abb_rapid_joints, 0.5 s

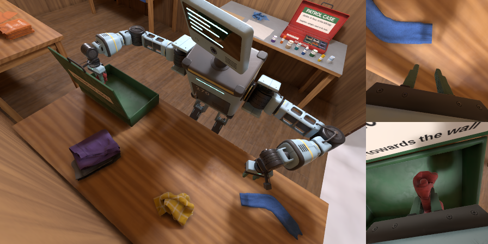R joints 114 92 -90 82 94 -89 -12, 380 -655 115, 0 6 -100, 3 -100 -6, 15. L joints 134 86 -109 126 -90 88 62, 369 407 119, 0 0 -100, 37 -93 0, 41. Torso joints 403. Base. Camera 846 219 941, -53 -26 -81, -57 81 11
T_ROB_R: MoveAbsJ [114.4,91.8,-89.6,81.8,94.0,-88.6,-11.8], vmax, fine, tool0;
T_ROB_R: g_MoveTo 15.1;
T_ROB_L: MoveAbsJ [133.8,86.1,-108.9,126.4,-90.1,87.7,62.0], vmax, fine, tool0;
T_ROB_L: g_MoveTo 40.8;
Set_torso [403.5];
Set_base [0.0,0.0,0.0];

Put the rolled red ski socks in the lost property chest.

T_ROB_R: MoveAbsJ [109.1,87.6,-92.7,70.0,99.1,-81.5,-18.9], vmax, fine, tool0;
T_ROB_R: g_MoveTo 8.4;
T_ROB_L: MoveAbsJ [133.8,86.2,-108.9,126.4,-90.1,87.7,61.9], vmax, fine, tool0;
